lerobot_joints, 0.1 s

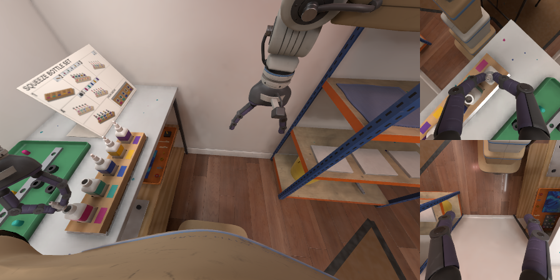R joints 121 5 -103 84 -84 30 77, 397 -100 1067, 0 0 -100, 0 100 0, 126, tips 0 -74 146, 0 74 147. L joints 130 1 108 137 50 38 91, 139 402 1002, -27 -30 -91, -74 67 -1, 9, tips 0 12 145, 0 -13 146. Torso joints 516. Base. Camera 95 10 1378, 61 7 -79, 11 -99 0
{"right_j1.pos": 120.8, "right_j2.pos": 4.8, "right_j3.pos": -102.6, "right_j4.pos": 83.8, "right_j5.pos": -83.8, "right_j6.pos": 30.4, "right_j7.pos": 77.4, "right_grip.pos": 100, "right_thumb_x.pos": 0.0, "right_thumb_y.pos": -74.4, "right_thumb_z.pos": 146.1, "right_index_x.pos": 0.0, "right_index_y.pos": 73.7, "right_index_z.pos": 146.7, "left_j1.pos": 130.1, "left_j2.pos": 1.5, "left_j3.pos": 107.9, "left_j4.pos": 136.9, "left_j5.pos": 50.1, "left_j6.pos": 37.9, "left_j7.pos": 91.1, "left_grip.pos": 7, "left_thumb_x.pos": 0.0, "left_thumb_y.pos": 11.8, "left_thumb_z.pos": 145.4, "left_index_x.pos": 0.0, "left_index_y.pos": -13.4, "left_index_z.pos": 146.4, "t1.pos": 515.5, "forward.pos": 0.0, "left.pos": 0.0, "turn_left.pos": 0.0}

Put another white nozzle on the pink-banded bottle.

{"right_j1.pos": 120.8, "right_j2.pos": 4.7, "right_j3.pos": -102.6, "right_j4.pos": 83.8, "right_j5.pos": -83.8, "right_j6.pos": 30.4, "right_j7.pos": 77.4, "right_grip.pos": 100, "right_thumb_x.pos": 0.0, "right_thumb_y.pos": -74.4, "right_thumb_z.pos": 146.1, "right_index_x.pos": 0.0, "right_index_y.pos": 73.6, "right_index_z.pos": 146.8, "left_j1.pos": 130.5, "left_j2.pos": 3.2, "left_j3.pos": 107.2, "left_j4.pos": 137.1, "left_j5.pos": 50.4, "left_j6.pos": 37.3, "left_j7.pos": 89.1, "left_grip.pos": 0, "left_thumb_x.pos": 0.0, "left_thumb_y.pos": 2.5, "left_thumb_z.pos": 141.5, "left_index_x.pos": 0.0, "left_index_y.pos": 3.5, "left_index_z.pos": 138.5, "t1.pos": 515.6, "forward.pos": -0.1, "left.pos": 0.1, "turn_left.pos": 0.0}
